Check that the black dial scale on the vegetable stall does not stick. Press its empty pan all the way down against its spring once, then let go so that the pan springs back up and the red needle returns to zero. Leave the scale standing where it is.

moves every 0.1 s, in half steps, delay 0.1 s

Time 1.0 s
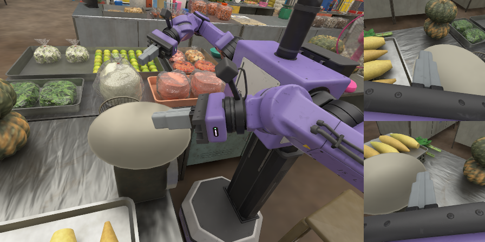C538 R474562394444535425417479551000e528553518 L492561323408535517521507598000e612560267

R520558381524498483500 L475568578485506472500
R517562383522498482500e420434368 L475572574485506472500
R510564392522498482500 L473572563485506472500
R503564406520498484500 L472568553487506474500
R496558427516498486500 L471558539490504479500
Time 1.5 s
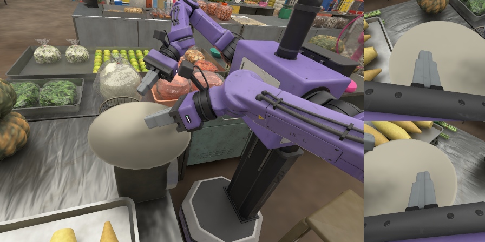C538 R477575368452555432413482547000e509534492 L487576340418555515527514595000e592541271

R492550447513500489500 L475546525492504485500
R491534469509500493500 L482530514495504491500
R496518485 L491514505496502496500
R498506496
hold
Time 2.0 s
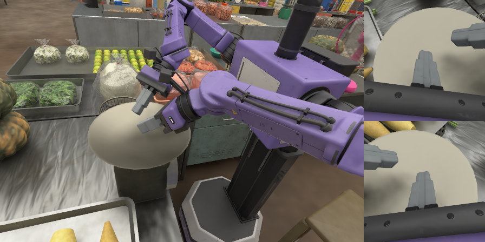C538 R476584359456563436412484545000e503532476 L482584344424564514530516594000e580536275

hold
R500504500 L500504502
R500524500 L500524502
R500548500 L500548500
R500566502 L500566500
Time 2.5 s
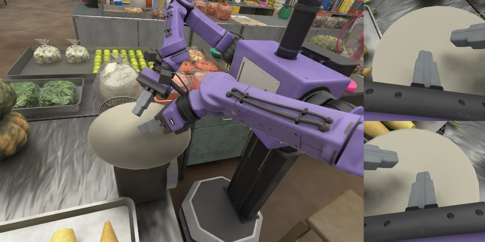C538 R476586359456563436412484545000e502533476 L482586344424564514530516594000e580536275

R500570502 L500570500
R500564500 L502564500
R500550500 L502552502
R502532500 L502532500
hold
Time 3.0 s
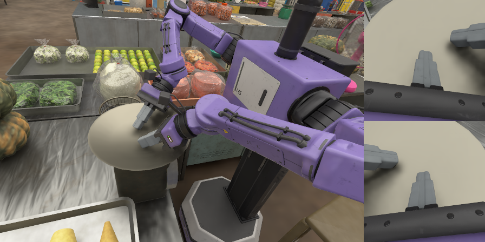C538 R476599359455562436412483545000e499539474 L482599344423563514530517594000e576540275

hold
L494516497500500496500
hold
hold
R496526500 L498526498
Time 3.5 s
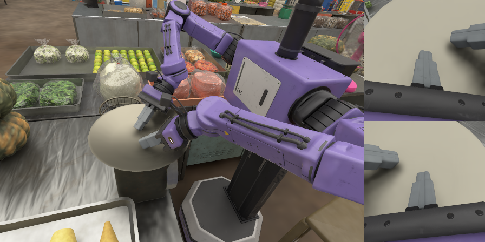C538 R477599359455562435412483545000e498540474 L483599344423562514531517594000e576541275

R494540499 L498540498
R494554499 L496552498
R494560499 L496560496
R494560499 L494558495
R490556499 L493554493
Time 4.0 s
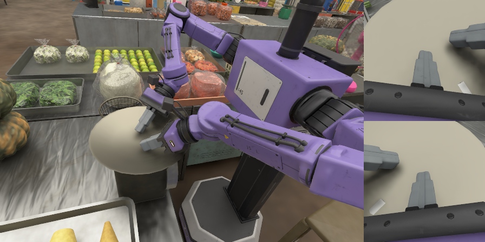C538 R477602359454560434412482545000e497542474 L483602345422561514530517594000e575543274

hold
hold
R485510494500500498500 L485510494500500498510
L485510494500500498505
hold
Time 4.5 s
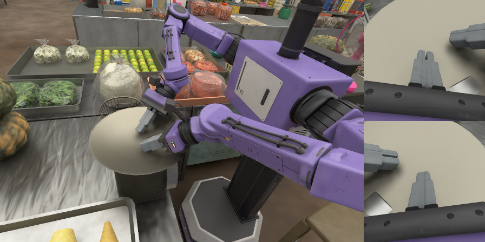C538 R477601359453557433413482545000e497544475 L483601345420558514530518594004e575544274

hold
R494526497
hold
R492524497 L493524495
R492508497 L493508495
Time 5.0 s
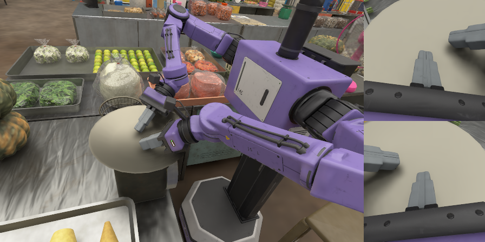C538 R477601359453557432413482545000e497543475 L483601345419557515530519593000e575544274

R494486499 L494486495
R498460504 L497458494
R501436510 L501432494501500494500
R509416525502492496500 L511406493502508496500
R521406545500486496519 L527392491504518498519
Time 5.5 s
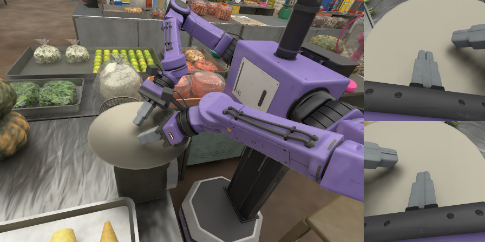C538 R476593360454559434412483545000e500539477 L482592344421560515531517594000e578540274

R532420570498478496500 L548398481504526498500
R536442589496474496536 L566414469506530499540
R533466600497472494500 L580440455508532499534
R532482606495472493539 L589464446508532499539
R532494610497472494500 L596484438508534499500
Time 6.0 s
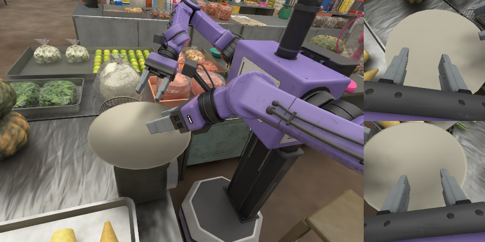C538 R482579375466559427406486532054e511537498 L493574339426560530546514587053e599545269

R530502610497472494510 L598496437506534499511
R526504606497472494500 L593502440506532499500
R522506593497476494500 L581506447506528499500
R515504562498482496500 L552506466504520498500
L526504483
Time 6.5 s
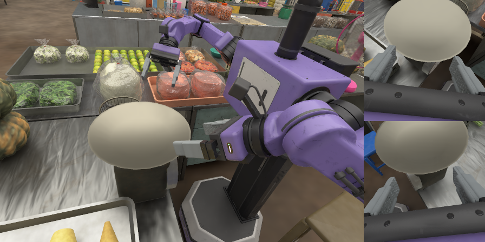C538 R488578400485558420401491511093e528555519 L514572324436557551567509574094e621572270

R503502508
hold
hold
hold
hold
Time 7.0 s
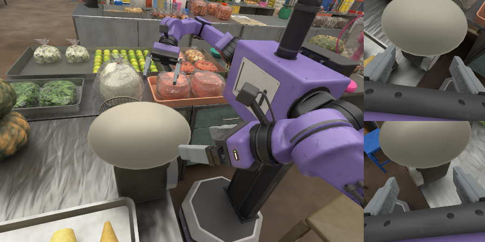C538 R489579402488558419401492508093e531558521 L516572323438558553569508572094e623575271

hold
hold
hold
hold
hold
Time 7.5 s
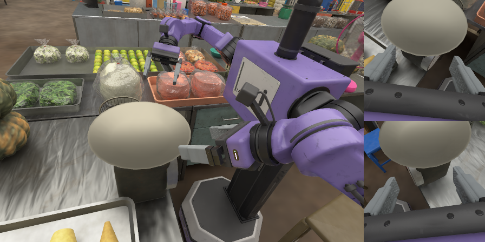C538 R489579402488558419401492508093e531558521 L516572323438558553569508572094e623575271

hold
hold
hold
hold
hold
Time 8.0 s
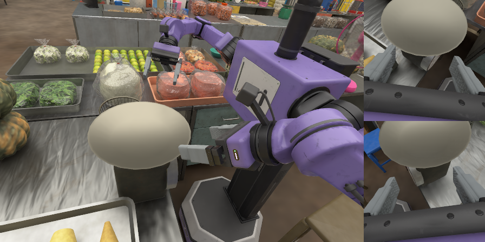C538 R489579402488558419401492508093e531558521 L516572323438558553569508572094e623575271

done
